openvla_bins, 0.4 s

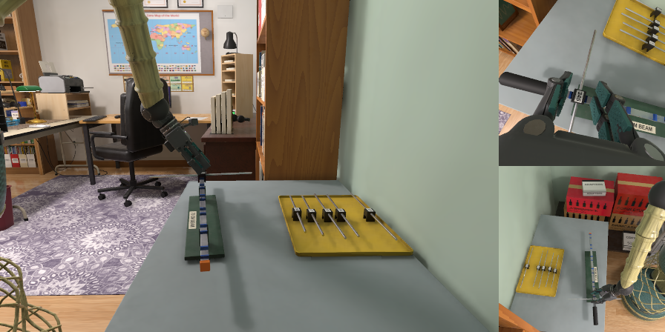R -162 -6 1058, 59 76 29, 16 25 -96, 44. Camera 383, 0 -97 -25

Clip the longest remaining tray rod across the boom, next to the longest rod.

183 117 103 128 88 117 101
